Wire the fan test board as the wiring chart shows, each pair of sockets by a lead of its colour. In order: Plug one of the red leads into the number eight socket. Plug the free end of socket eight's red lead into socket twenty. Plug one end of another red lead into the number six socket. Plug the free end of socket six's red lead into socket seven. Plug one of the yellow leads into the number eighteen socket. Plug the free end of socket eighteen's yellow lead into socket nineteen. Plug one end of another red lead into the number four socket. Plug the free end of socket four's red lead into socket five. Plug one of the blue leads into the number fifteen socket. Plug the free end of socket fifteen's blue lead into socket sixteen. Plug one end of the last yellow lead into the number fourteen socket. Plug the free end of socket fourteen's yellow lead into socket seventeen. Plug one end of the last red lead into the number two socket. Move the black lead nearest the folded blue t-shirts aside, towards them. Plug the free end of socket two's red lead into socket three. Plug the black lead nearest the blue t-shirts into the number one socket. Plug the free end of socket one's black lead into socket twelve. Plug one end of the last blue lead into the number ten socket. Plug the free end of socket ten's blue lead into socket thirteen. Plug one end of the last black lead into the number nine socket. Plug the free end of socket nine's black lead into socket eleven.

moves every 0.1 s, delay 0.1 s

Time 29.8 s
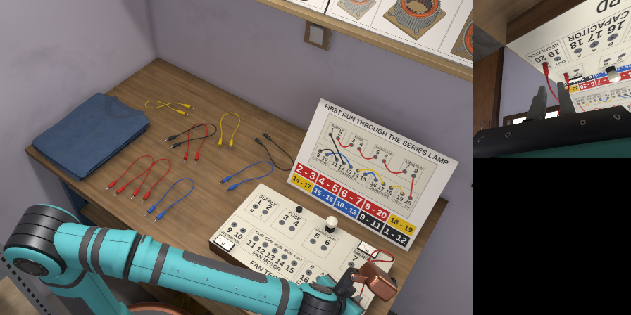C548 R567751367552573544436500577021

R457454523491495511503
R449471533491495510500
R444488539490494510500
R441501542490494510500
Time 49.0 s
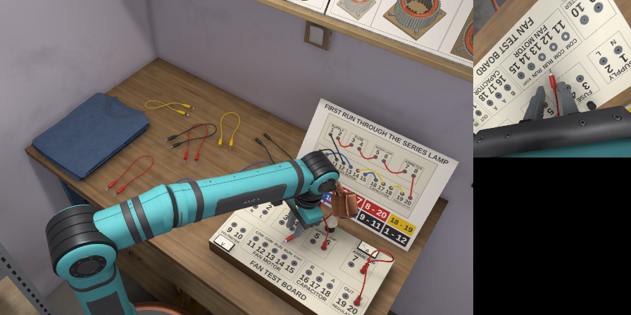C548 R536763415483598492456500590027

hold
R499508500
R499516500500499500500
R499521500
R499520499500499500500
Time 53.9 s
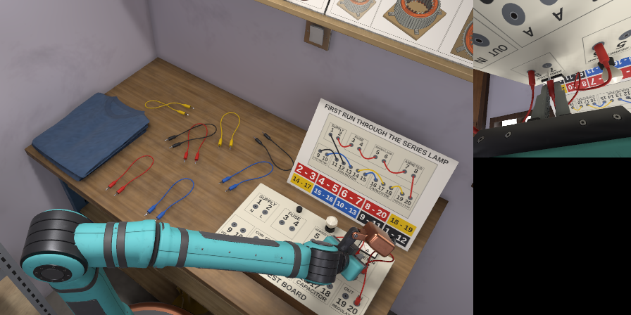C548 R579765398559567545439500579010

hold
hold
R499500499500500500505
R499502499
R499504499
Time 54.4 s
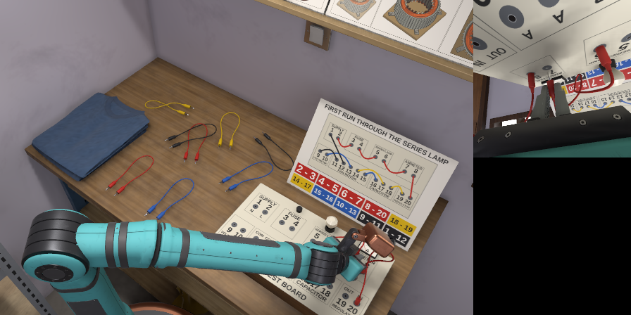C548 R579765398559567545439500579011

R499506499
R499505498
R497503497
R495501496
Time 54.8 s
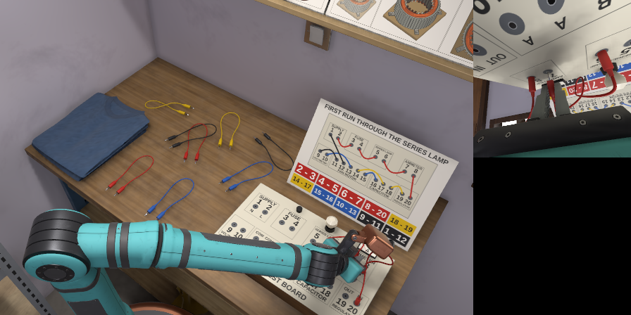C548 R579768398558567545439500579011

R493501495
R492502494
R494503495
R495506496
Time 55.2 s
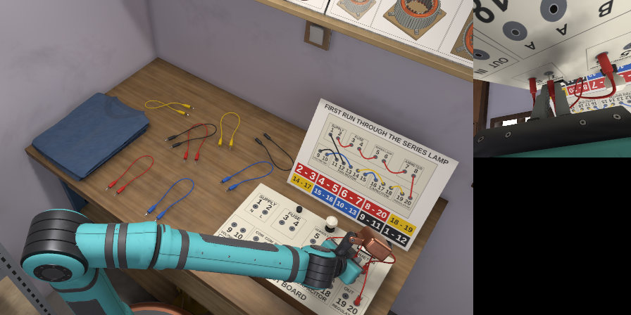C548 R577767397560566546439500579011

R497509498
R498510499
R499509500
R500508500
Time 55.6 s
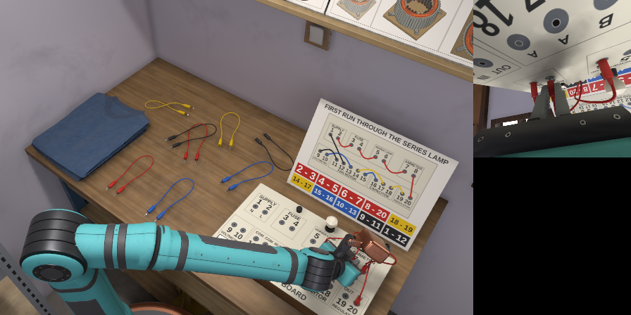C548 R577769397559567546439500579011

R500509500
hold
hold
hold
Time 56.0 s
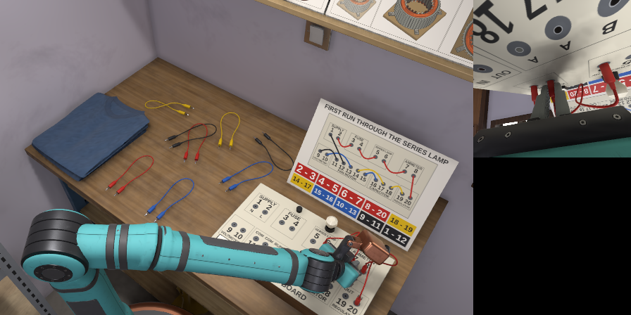C548 R577771397559566546439500579011

R499499499500500500500
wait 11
R499499499500500500510
hold
hold
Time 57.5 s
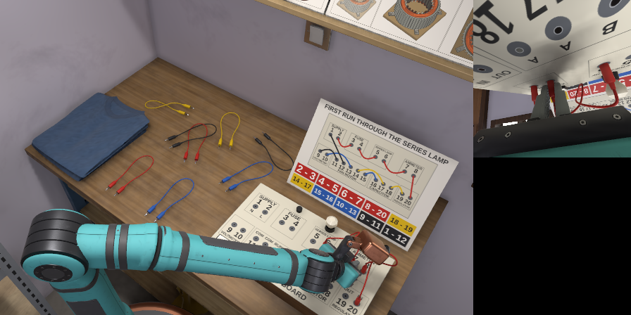C548 R577771397559566546439500579012

hold
R499498499
R496491497
R492481495
R487466495498498502500
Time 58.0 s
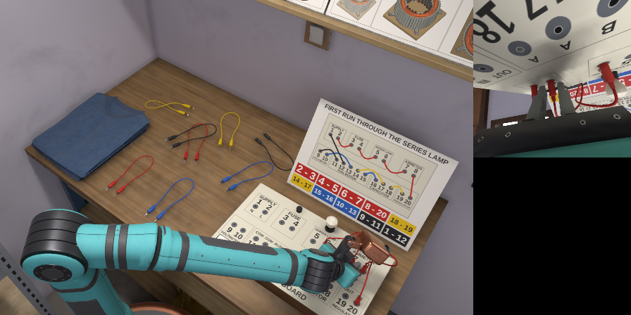C548 R576769396559566546439500579021

R484452496495496505500
R482441500493494509500
R481434503491492510500
R478435511490492511500
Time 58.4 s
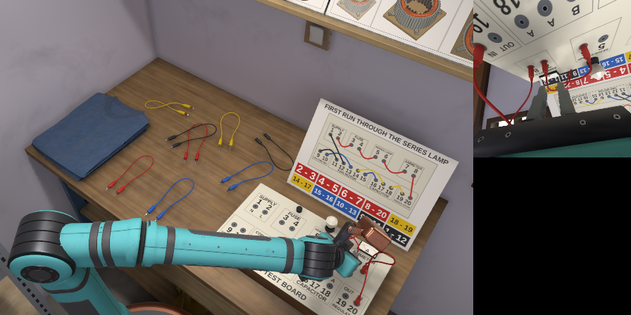C548 R571752396551574545434500575021

R474439520490492511503
R469449533490492511500
R465460543489491510500
R462474552489491510500
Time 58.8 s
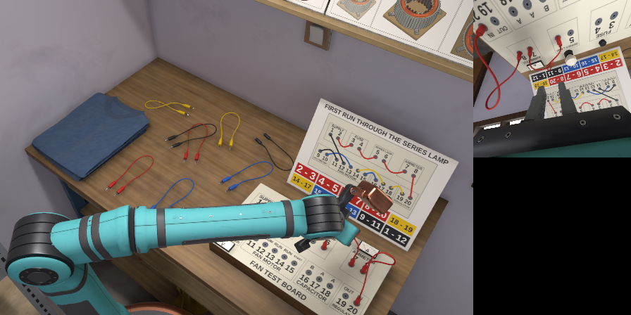C548 R563735404539583540428500570024

R460485557489491510500
R459495560489491509500
R458501561489491509500
R458505561489491509500
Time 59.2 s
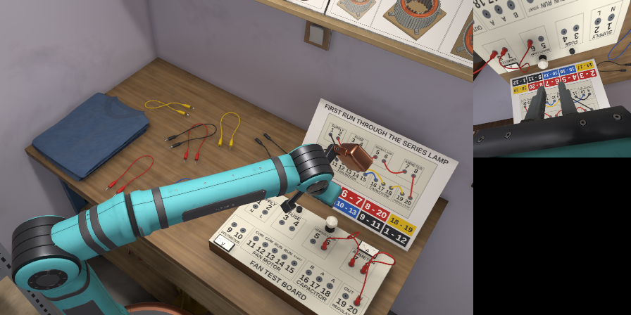C548 R549731425524592530421501561024

R458508560489491509503
R457510560489491509500
R457512559488491508500
R457514559488491508500
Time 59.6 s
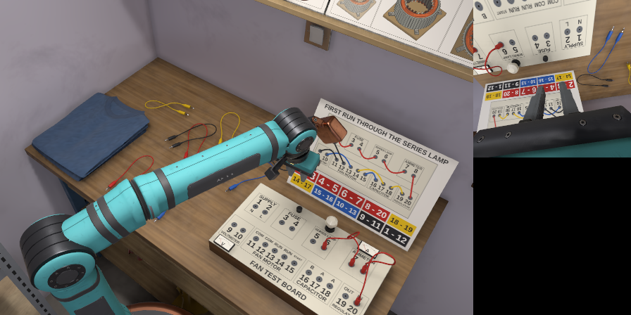C548 R536734445513597519415501553027

R457514558488491508500
R457516558488491508500
R457516558487491507500
R457517557487491507500
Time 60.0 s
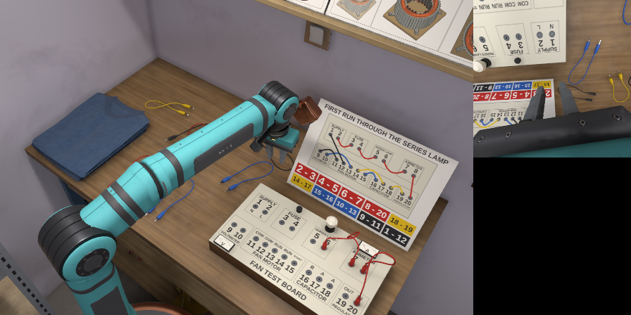C548 R523739464503600505411501545027

R457518557487491507500
R457519556487492506500
R457520556487492506500
R457520556487491506500
